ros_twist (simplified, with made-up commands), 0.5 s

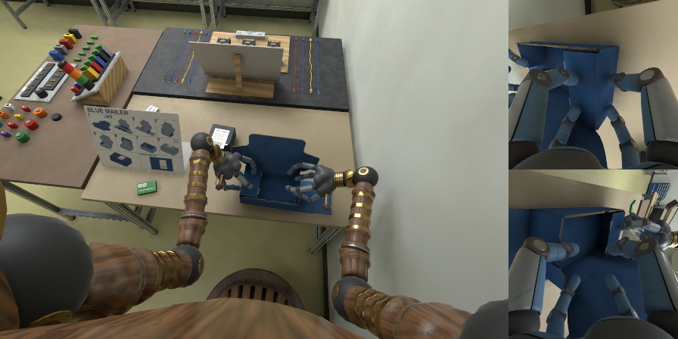R 575 -83 113, 6 84 -54, 64 38 67, 74, tips 0 -46 178, 47 0 179, 0 47 179, -50 -1 180. L 574 129 80, 0 -53 -85, -71 60 -38, 74, tips 0 47 178, 47 0 179, 0 -48 179, -47 0 179. Base. Camera 99 11 1020, 49 8 -87, 16 -99 0

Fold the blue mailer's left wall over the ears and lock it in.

right_twist: {linear: {x: 0.000, y: 0.000, z: -0.001}, angular: {x: 0.00, y: 0.00, z: 0.00}}
right_gripper: {position: 0.082}
right_thumb: {thumb_x: 0.000, thumb_y: 0.000, thumb_z: 0.000}
right_index: {index_x: 0.000, index_y: 0.000, index_z: 0.000}
right_middle: {middle_x: 0.000, middle_y: 0.000, middle_z: 0.000}
right_ring: {ring_x: 0.006, ring_y: 0.001, ring_z: -0.002}
left_twist: {linear: {x: 0.002, y: 0.014, z: -0.017}, angular: {x: -0.11, y: -0.32, z: 0.40}}
left_gripper: {position: 0.074}
left_thumb: {thumb_x: 0.000, thumb_y: 0.000, thumb_z: 0.000}
left_index: {index_x: 0.000, index_y: 0.000, index_z: 0.000}
left_middle: {middle_x: 0.000, middle_y: 0.000, middle_z: 0.000}
left_ring: {ring_x: 0.000, ring_y: 0.000, ring_z: 0.000}
cmd_vel: {linear: {x: 0.000, y: 0.000}, angular: {z: 0.000}}
